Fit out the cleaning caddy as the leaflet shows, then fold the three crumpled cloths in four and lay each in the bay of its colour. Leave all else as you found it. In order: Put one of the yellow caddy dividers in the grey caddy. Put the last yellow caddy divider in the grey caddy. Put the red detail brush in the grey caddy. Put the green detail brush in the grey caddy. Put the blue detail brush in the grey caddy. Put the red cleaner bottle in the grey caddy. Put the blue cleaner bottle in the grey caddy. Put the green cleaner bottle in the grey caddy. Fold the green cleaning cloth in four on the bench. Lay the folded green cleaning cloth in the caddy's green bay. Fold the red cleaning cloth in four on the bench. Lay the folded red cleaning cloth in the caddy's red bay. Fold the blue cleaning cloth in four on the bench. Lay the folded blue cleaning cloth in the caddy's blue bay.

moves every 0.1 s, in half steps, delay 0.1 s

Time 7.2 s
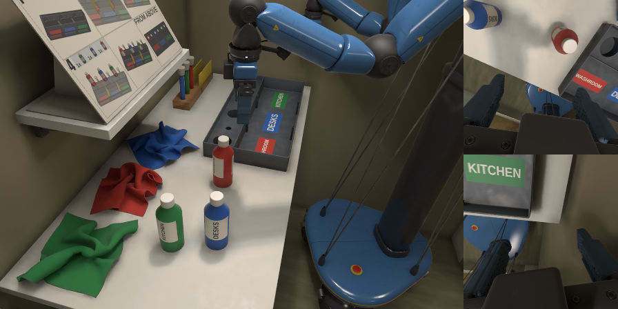C538 R582630595500600500496500600094e640590543 L510605429500600500496500600094e586571435

hold
R499498494 L504498498500500503500
R497496485 L511498496501498506500
R496494468499500504500 L522498492500498510500
R494490451499500507500 L534498487499496517500
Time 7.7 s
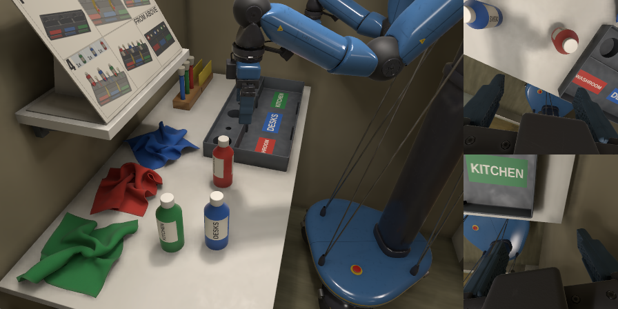C538 R581629592500600500496500600094e641590543 L511605429497600500495500600094e587572435

R493486437499500507500 L547496481498496522500
R492484425499500507500 L556494479498496524500
R491484417499500507500 L560494477499494523500
R491484417499500507500 L560496477499494517500
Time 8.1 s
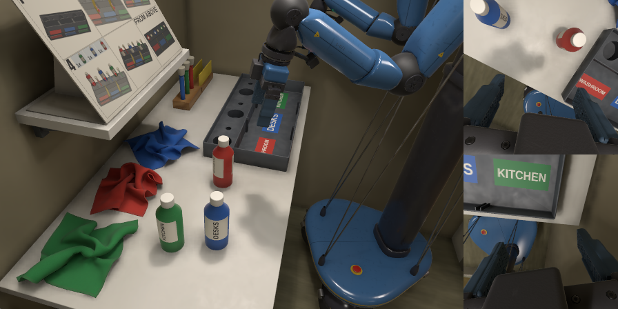C538 R579626578494600500496499600094e648589539 L522604425480598498492500600094e602581434

R491484417498500509500 L560496477498494514500
R491486417498500509500 L560496477498496512500
R494486417498500509500 L562496476498496509500
R494484417498500509500 L563496474498496509500
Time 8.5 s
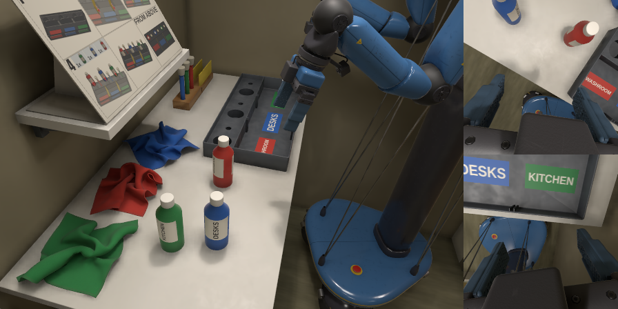C538 R578623559488599500497499600094e658587540 L535603419470595497488500599094e619587434

R494484417498500506500 L564496476498494509500
R494486417498500506500 L564494476498494509500
R492484416498500509500 L562494476498496509500
R492484416498500509500 L562496476499496507500
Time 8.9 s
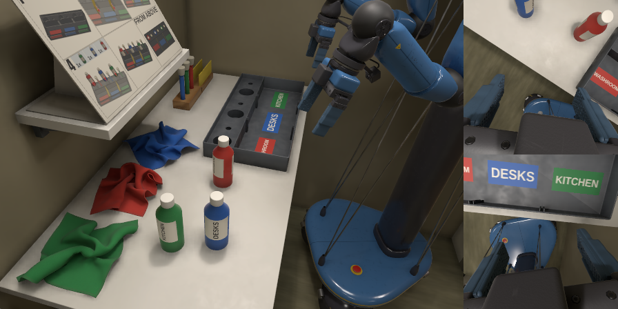C538 R576619541483599500497499600094e662586548 L549602414463593494485500599094e634589437

R491484417499500507500 L562496476499496507500
R492486418498498506500 L562496476498494509500
R493486421498498506500 L558496478498494509500
R494488432498500506500 L552496481499496507500
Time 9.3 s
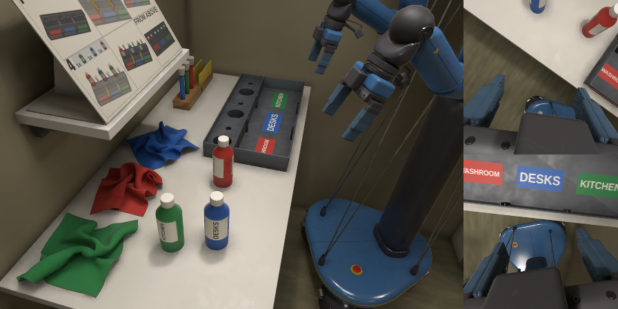C538 R575616523477597500496499600094e656587555 L563601409457590492481500598094e648589442

R495490446498500506500 L541496485499498504500
R497492463 L527498489497498503500
R498496480 L512500495
L504500498
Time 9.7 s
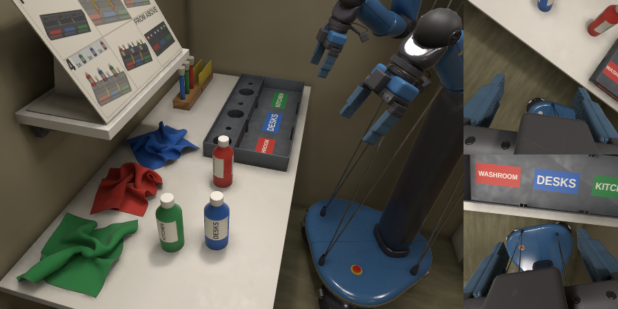C538 R574614513474597499496500600094e650588555 L571600406454588490479500598094e656588448

hold
hold
hold
B502500499
B507499495
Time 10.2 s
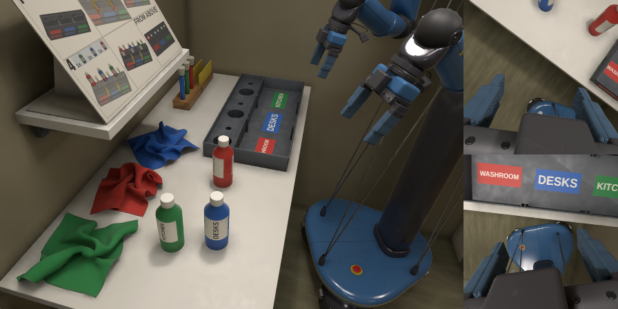C538 R574614512474597499496500600094e649588555 L571600405454588490479500598094e657588449

B513499490
B519498485
B525497481
B530496477
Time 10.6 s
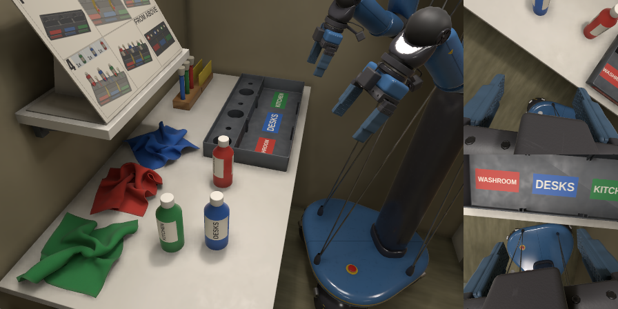C538 R570614515474597500499500600094e646588555 L564600408454588491482500598094e650588449

B534496474
B537496472
B539495470
B540495469
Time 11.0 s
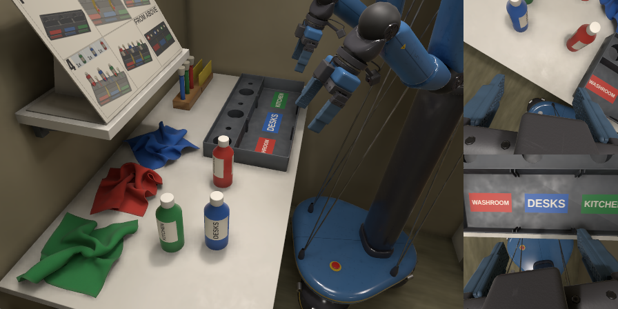C538 R556614523474597502507500600094e636588558 L543600417453588495490500599094e632588451

B540495469
B538496471
B536496473
B532496475
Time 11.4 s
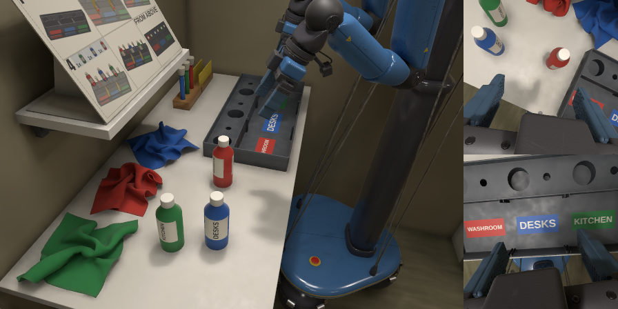C538 R542614535475597504516500599094e625588561 L518600430453588499499500600094e611588456

B528496478
B523497482
B518498486
B511499491
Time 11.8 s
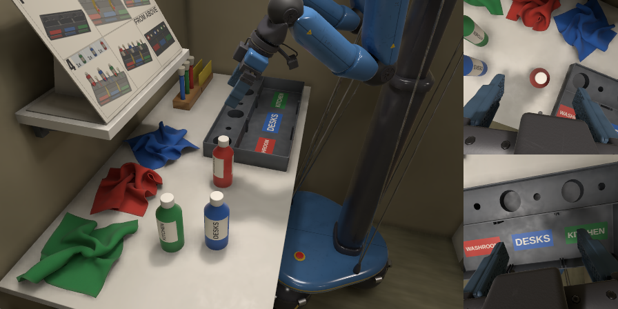C538 R532614544475597506523500597094e617588565 L501600441453588502506500600094e596588460

B505500496
hold
hold
hold
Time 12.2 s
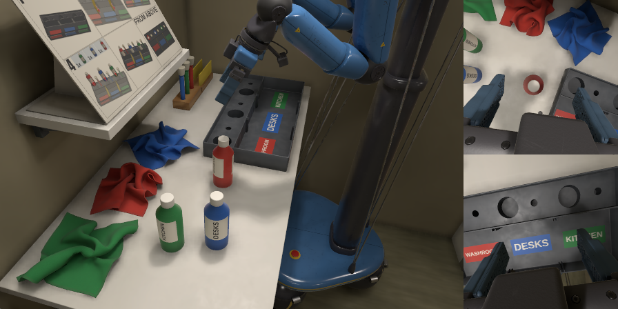C538 R530614546475597506524500597094e615588565 L498600444453588503507500600094e592588461

hold
hold
hold
R500508500e500508500 L500508500e500508500
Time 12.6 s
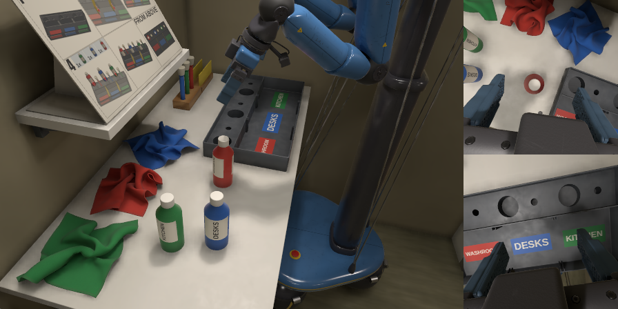C538 R531614546475597506524500597094e615588565 L498600444453588503507500600094e592588461

R501522498e500524500 L501522498e500524500
R501538498e500536500 L501538498e500536500
R500548500e504540501 L500548500e504540501
R500550500e504540501 L500550500e506540502
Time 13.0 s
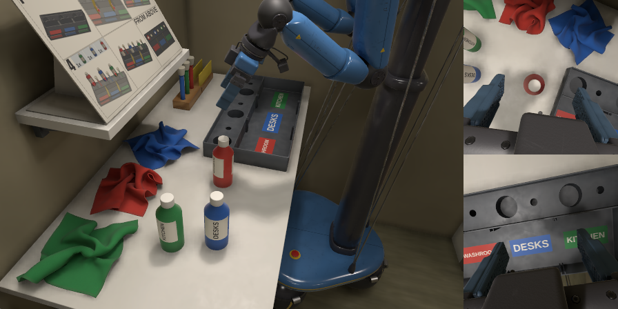C538 R530619546475597506524500597094e615593565 L498605444453588503507500600094e592592461

R500544500e502540501 L500544500e503540500
R500538500e500540500 L500538500e500540500
R502538501e500540500 L500536500e498540499
R502532501e497542497 L500530500e494542498
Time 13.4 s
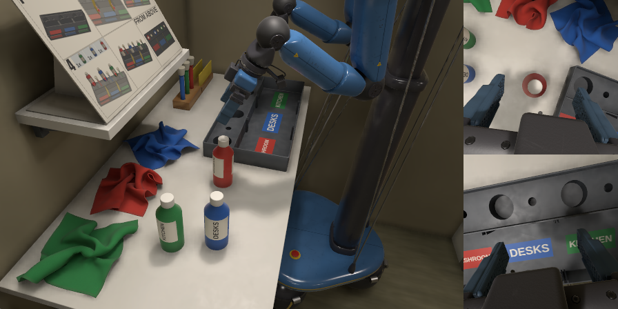C538 R530629546475597506524500597094e616602566 L498616444453588503507500600094e593601462

R500516500e494532498 L500516500e491532498
hold
hold
hold
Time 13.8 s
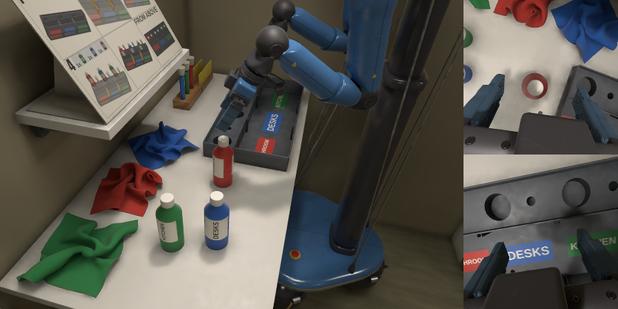C538 R530634546475597506524500597094e615608565 L498620444453588503507500600094e592607461

hold
R496502505500504500497
R490502512498508499494
R481502520497516497500
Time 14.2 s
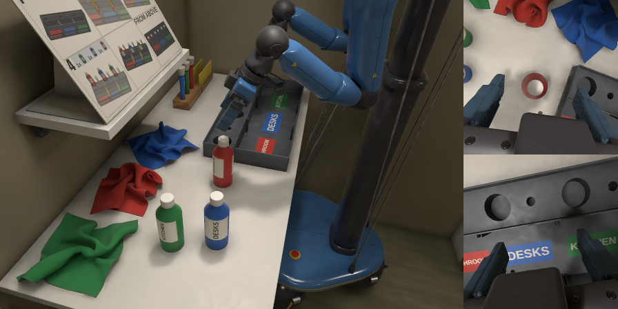C538 R530634546475597506525500597094e615608565 L498620444453588503507500600094e592607461

R474504528497524497500
R466506534498528496497
R462506539497532495494
R460506542495534496500
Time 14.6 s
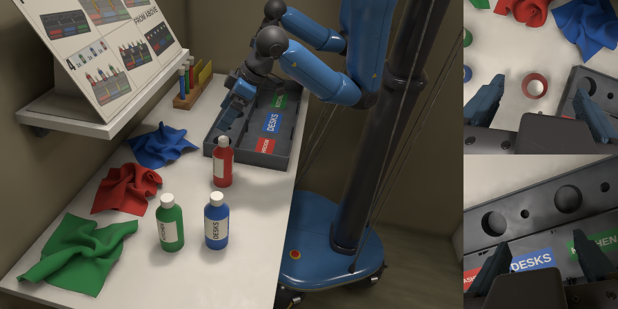C538 R525635552479597508541502591085e609609562 L498620444453588503507500600094e592607461

R460506542495534496497
R461506541497534495500
R461506541497534495497
R461506541495534496500
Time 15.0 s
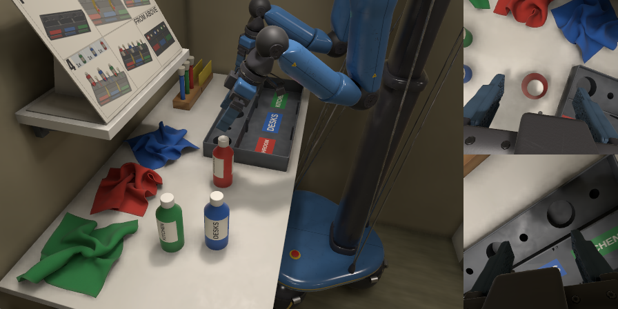C538 R516636561485598509563503577079e598609561 L498620444453588503507500600094e592607461

R461506541495534496497
R461506541497534495500
R461504541498534496497
R461504541497532497500
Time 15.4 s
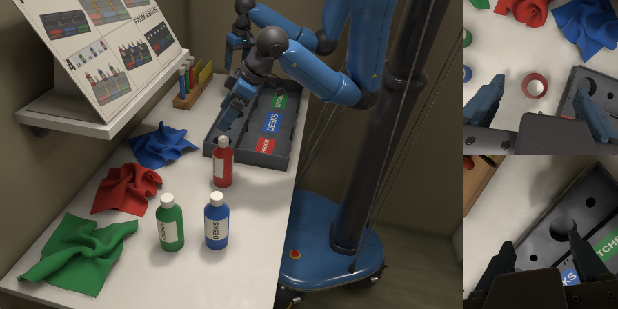C538 R507638570491599509581502558073e587608561 L498620444453588503507500600094e592607461

R461506541495532496497
R460508539495534496500
R458508538497534497496
R454510537497534497500
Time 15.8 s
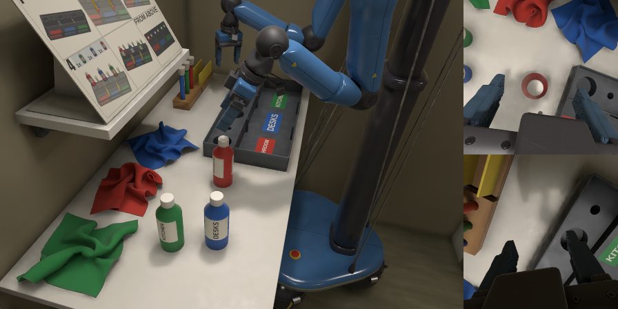C538 R498639579496600507593501536067e576606564 L498620444453588503507500600094e592607461

R451512534496534499496
R450514532496534499500
R450514532496534502497
R449514533496534502500
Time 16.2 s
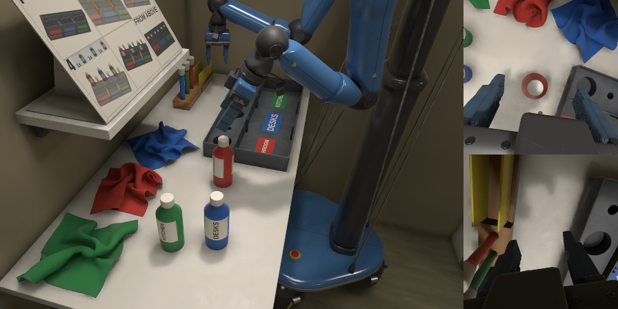C538 R488642587500600504599500510059e564601568 L498620444453588503507500600094e592607461

R449516530494532501500
R454514527497530500500
R461512522497526500500
R472508515499518502500
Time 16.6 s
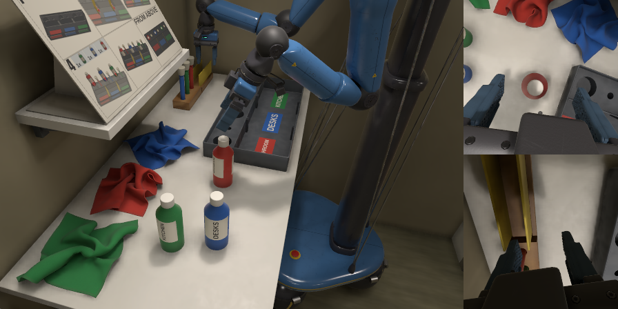C538 R477646594500600501599500485056e554595573 L498620444453588503507500600094e592607461

R483504512499510502500
R493500505499506502500
hold
hold
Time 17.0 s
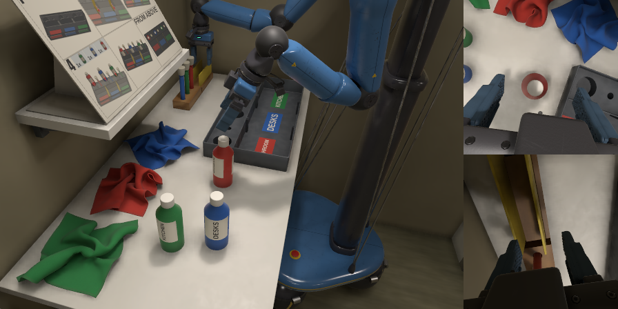C538 R472647596500600500597500475056e549592575 L498620444453588503507500600094e592607461

hold
R501504506500498500486
R504508514500500500474
R506512524
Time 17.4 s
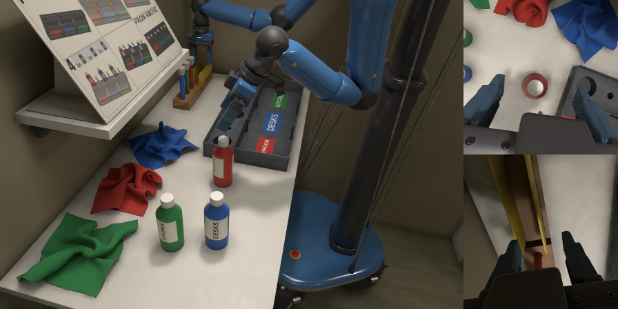C538 R473647597500600500597500475056e550592575 L498620444453588503507500600094e592607461

R510518532
R511524537
R510530535
R506534524503500500500
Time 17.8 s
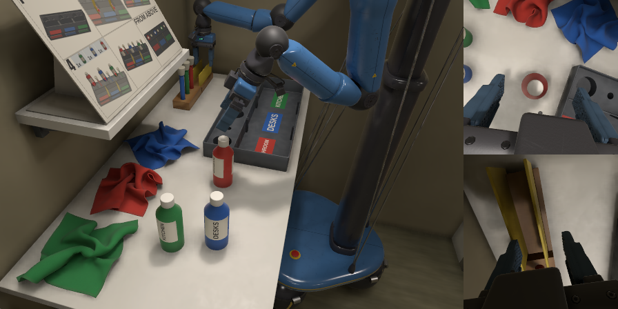C538 R474652603500600499597500475056e550592578 L498620444453588503507500600094e592607461

R504536514
R501532506
R502528501
R500520500
